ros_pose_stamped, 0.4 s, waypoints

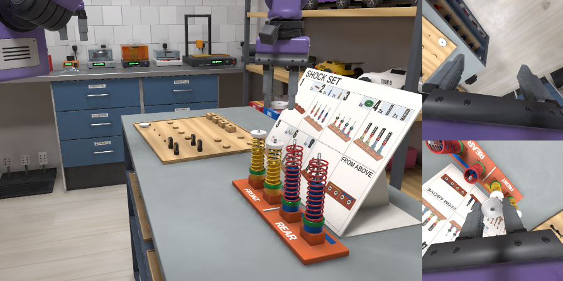R 220 -717 1062, 1 1 -100, -24 97 0, 35. L 490 165 1153, 0 0 -100, 0 100 0, 94. Base. Camera -474 -966 1220, 82 48 -31, 50 -86 0
right_pose: {position: {x: 0.2197, y: -0.7175, z: 1.0619}, orientation: {x: -0.120, y: 0.993, z: 0.002, w: 0.005}}
right_gripper: {position: 0.0353}
left_pose: {position: {x: 0.4897, y: 0.1654, z: 1.1533}, orientation: {x: 0.000, y: 1.000, z: 0.000, w: 0.000}}
left_gripper: {position: 0.0940}
base: {forward: 0.0000, left: 0.0000, turn_left: 0.000}

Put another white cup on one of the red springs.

right_pose: {position: {x: 0.1878, y: -0.7670, z: 1.0574}, orientation: {x: -0.027, y: 1.000, z: -0.002, w: 0.000}}
right_gripper: {position: 0.0003}
left_pose: {position: {x: 0.4899, y: 0.1655, z: 1.1532}, orientation: {x: 0.000, y: 1.000, z: 0.000, w: 0.000}}
base: {forward: -0.0002, left: 0.0000, turn_left: 0.000}
